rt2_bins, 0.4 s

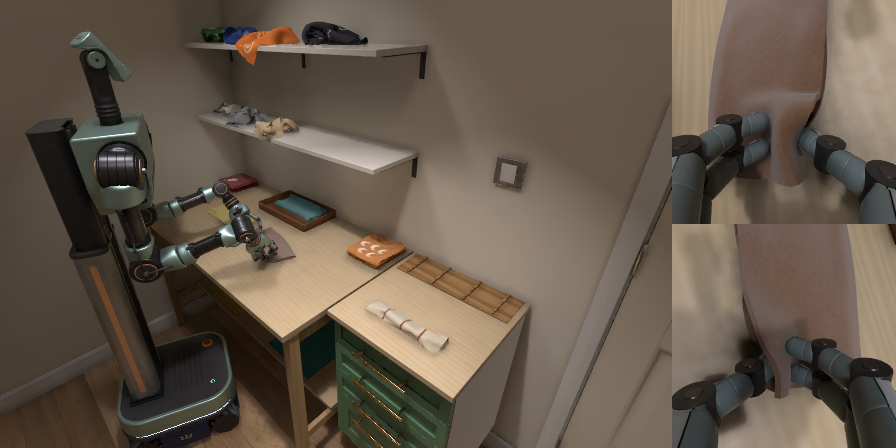R 457 -107 27, 38 44 -81, 90 2 43, 3, tips 0 -10 144, 12 9 145, -12 10 146. L 445 92 24, 42 -50 -76, -90 -10 -42, 21, tips 0 19 144, 12 -19 145, -12 -19 146. Base. Camera 259 -1335 816, 32 82 -48, 92 -38 -3

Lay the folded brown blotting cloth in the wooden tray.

0 128 128 128 128 128 128 255 128 128 128 128 128 128 128 128 128 129 128 127 129 113 128 229 128 125 127 128 131 128 128 131 128 128 128 128
